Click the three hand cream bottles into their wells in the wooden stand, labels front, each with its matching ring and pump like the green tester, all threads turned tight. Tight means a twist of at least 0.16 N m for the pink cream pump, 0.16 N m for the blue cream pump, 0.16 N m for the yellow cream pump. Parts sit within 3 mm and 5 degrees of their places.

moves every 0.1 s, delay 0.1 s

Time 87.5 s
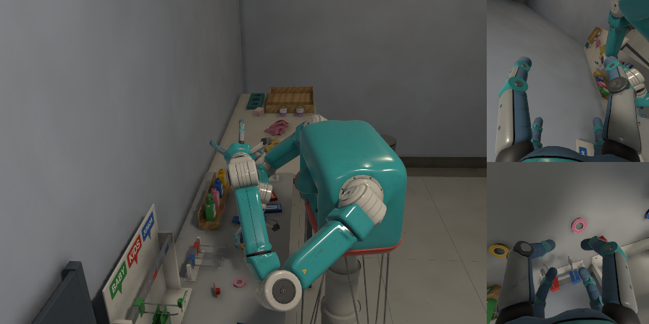C526 R491757596468593482415463462054t500466623i534500623m500534623r466500623e511715678 L490637557491508599597522507126t500573623i573500623m500427623r427500623e513690465

R487528476503507489500
R486531476509508479500
R487533478511507477500
R490531485509505481500
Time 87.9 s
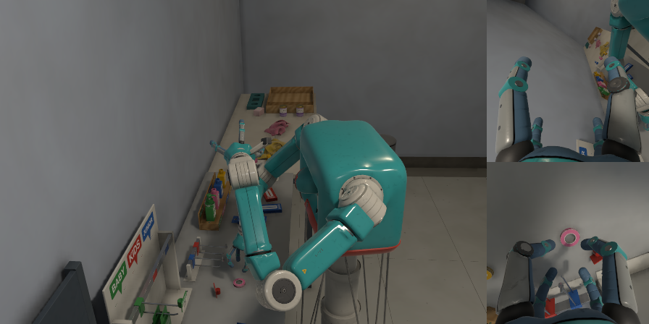C526 R486770586490599495405489470054t500466623i534500623m500534623r466500623e508718660 L490637557491508599597522507126t500573623i573500623m500427623r427500623e513690465

R495523493505504489500
R499515498502503495500
R500509500
R500504501
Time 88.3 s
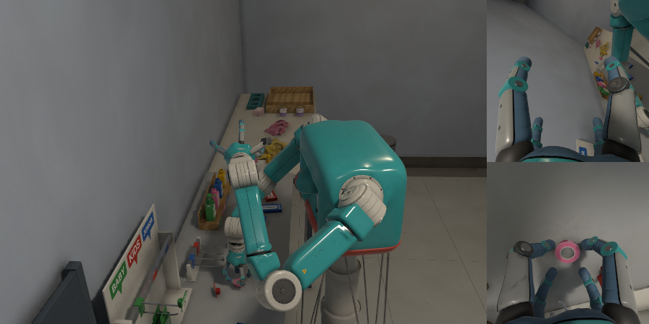C526 R485779584501600500404501473054t500466623i534500623m500534623r466500623e508719653 L490637558491508599597522507126t500573623i573500623m500427623r427500623e513690465

hold
R501499500
R501499500
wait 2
R500497501
hold
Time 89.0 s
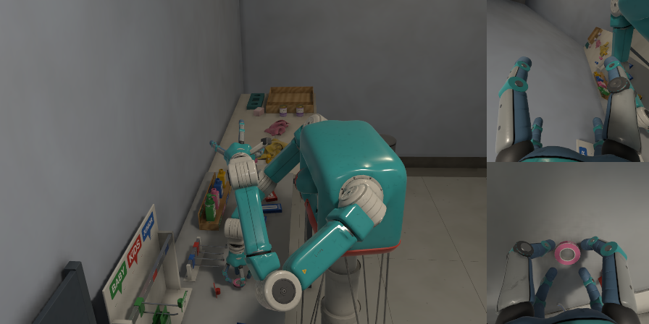C526 R485779584501600500404500473054t500466623i534500623m500534623r466500623e508719653 L490637558491508599597522507126t500573623i573500623m500427623r427500623e513690465

R500500501
R500503501
R500504501
R501504500
